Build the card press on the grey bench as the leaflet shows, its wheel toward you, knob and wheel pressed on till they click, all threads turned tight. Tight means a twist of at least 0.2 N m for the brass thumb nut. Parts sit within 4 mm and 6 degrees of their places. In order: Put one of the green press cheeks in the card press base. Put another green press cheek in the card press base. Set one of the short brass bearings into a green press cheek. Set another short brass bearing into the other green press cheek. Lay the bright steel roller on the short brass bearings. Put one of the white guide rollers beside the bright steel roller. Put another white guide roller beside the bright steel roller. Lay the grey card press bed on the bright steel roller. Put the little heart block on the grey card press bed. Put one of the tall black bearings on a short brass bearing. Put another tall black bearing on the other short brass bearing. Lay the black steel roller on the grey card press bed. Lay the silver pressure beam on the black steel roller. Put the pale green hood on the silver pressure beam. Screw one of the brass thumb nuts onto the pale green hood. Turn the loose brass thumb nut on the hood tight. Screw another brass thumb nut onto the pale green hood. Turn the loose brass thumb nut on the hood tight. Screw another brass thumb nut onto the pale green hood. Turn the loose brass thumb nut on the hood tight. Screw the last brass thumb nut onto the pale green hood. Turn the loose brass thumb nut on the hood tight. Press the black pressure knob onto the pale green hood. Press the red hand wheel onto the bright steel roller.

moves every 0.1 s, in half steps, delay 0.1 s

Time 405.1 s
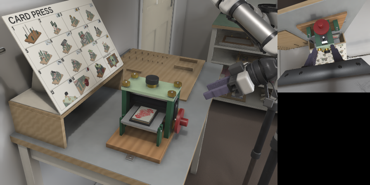C529 R555589418425559531462500408045e555518472

hold
hold
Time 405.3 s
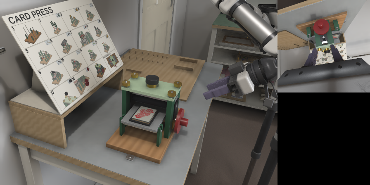C529 R555589418425559531462500408045e555518472

done
